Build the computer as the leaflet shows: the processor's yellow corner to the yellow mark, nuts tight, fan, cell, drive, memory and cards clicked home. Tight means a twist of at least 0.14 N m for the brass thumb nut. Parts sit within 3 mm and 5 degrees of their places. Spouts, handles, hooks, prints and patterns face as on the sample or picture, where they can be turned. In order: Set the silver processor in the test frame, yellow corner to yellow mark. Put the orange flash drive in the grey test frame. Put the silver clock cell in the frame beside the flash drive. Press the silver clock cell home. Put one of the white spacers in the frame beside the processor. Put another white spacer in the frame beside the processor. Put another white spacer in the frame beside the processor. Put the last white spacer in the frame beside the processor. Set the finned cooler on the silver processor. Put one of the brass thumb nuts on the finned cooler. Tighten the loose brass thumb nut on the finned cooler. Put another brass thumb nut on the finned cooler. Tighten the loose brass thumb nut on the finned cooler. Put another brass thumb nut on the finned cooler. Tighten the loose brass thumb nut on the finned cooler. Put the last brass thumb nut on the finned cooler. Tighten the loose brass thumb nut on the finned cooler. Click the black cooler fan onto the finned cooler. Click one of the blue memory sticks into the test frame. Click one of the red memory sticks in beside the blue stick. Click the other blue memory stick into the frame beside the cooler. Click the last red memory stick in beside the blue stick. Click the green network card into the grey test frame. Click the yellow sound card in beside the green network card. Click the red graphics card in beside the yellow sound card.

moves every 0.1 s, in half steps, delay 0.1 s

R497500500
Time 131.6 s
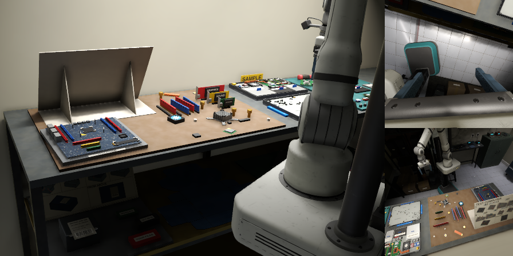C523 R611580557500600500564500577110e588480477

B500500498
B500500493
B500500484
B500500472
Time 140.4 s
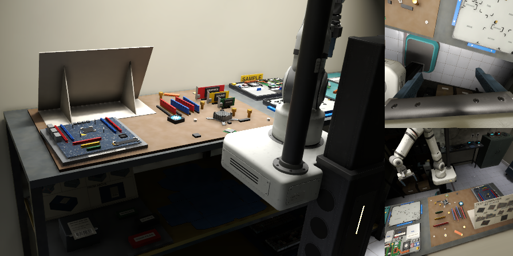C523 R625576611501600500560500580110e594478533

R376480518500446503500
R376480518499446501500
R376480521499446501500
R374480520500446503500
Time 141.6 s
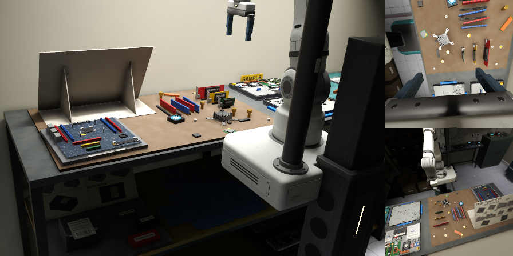C523 R545564624500600500445500584110e579479539

R374480520500446503500
R376480521500446503500
R376482521500446500500
R376482521500446500500
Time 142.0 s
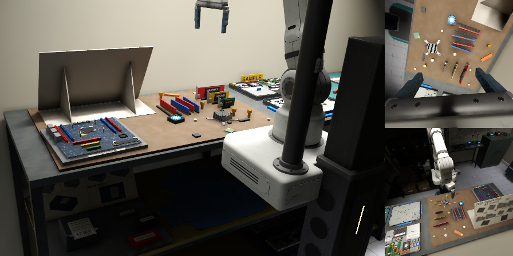C523 R518559628500600500416500555110e569483549

R374480520499448501500
R377480520500448503500
R376482521501446501500
R377482520501446501500
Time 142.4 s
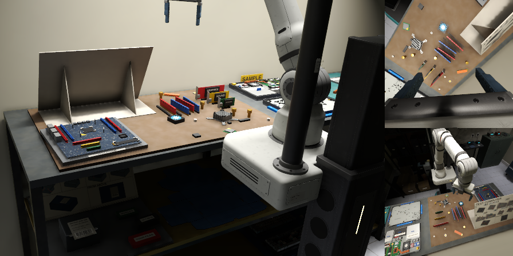C523 R491555633500600500402500518110e553492560

R388484517500452500500
R407484515499460501500
R435488512499472501500
R462494507501484501500
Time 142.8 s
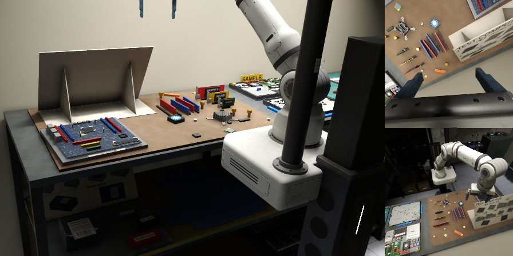C523 R469552636500600500401500484110e535508570

R483496503501494501500
hold
hold
R501500501500500500500
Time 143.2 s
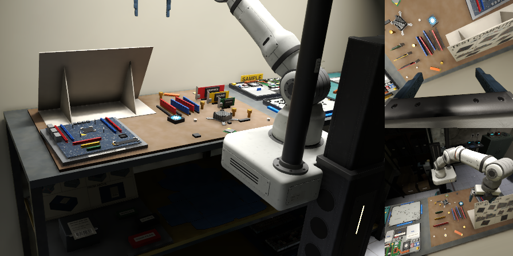C523 R465551637500600500402500479110e530515573

hold
R501502499500500500460
R508508494500506500460
R517514489500516500460
R535530478500528500500
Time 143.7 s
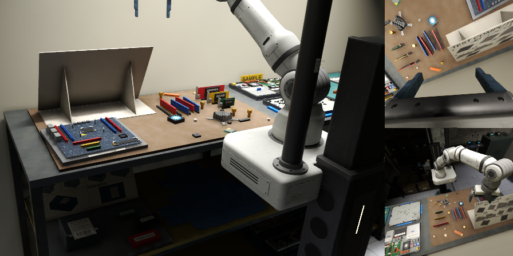C523 R466552636500600500402500481110e531514573

R551548468500542500460
R566562455500554500460
R574570450500562500460
R579576448500566500463
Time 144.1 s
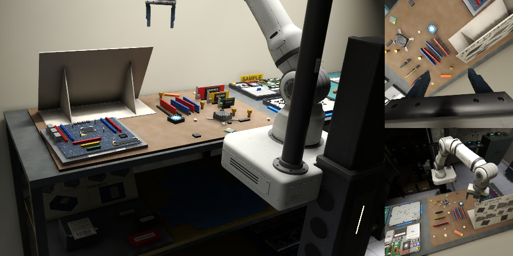C523 R476562630500600500401500510074e542500564

R579578448500566500500
R580578447500566500500
R580576447499568499500
R579576448499568499500
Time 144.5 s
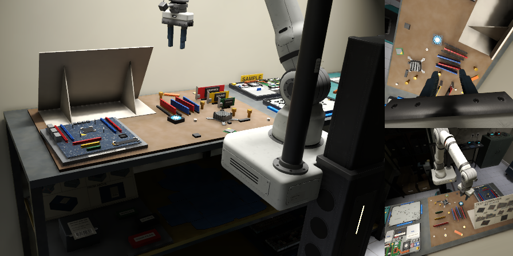C523 R492578619500600501417499556038e553489554

R579578448500566500500
R577578447500566500500
R577576447500566500500
R577576450499566499500
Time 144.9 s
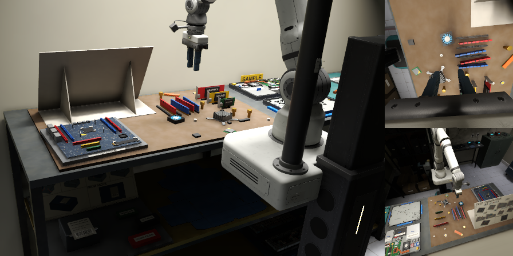C523 R509595607500600501455499589037e561485548

R579576448499568499500
R579576448500568500500
R579574448500566500500
R574574450500564500500
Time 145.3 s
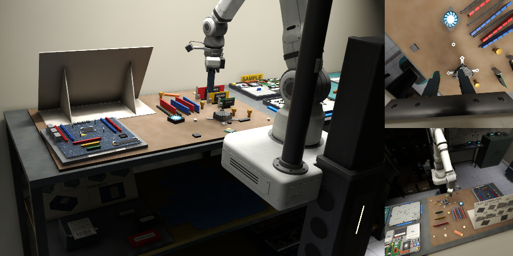C523 R526612596500600500504500600037e565483546

R572572453500562500500
R560562461500552500500
R546550470500540500500
R528542480499524499500
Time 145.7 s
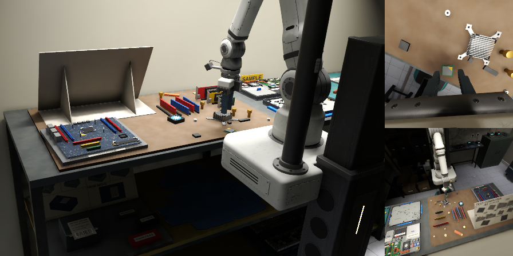C523 R541627586500600501547500588037e565485551

R513538490499512499500
R506528497
R503518500
R500506500
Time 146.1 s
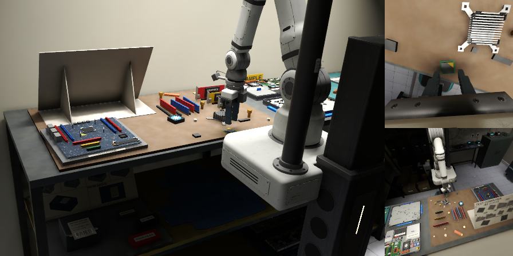C523 R545635583500600500558500582037e562488557

hold
hold
R500500500
R500502500
R500506500
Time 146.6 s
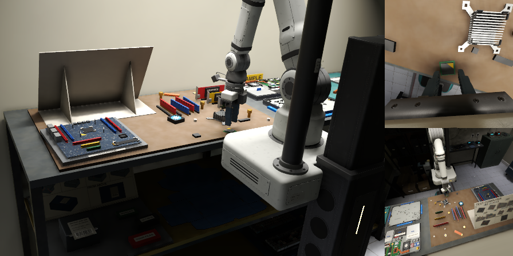C523 R545636583500600500557500582037e561489558

R499514499
R497524497
R497530497
R499524499
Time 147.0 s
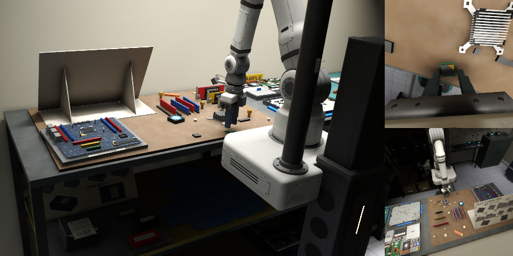C523 R545639583500600500557500582037e559491561

R499514499500502503500
R499508499
R500504500500500500500
hold
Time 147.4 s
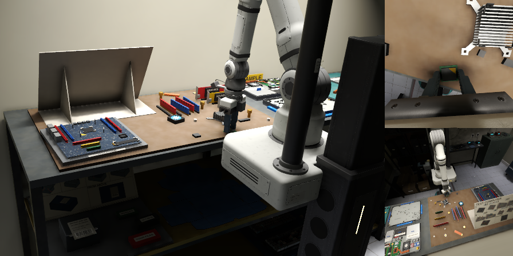C523 R545643582499600500558500581037e557493564

hold
hold
R500500500500500500488
hold
hold
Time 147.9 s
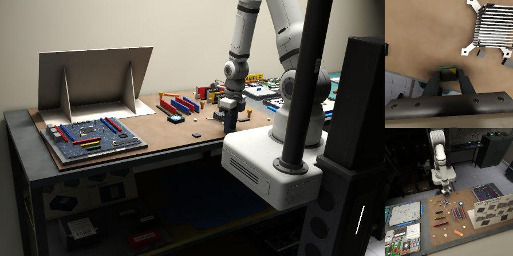C523 R545643583500600500558500582037e557493565

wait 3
R500500500500500500495
hold
hold
R500486500
R499474499
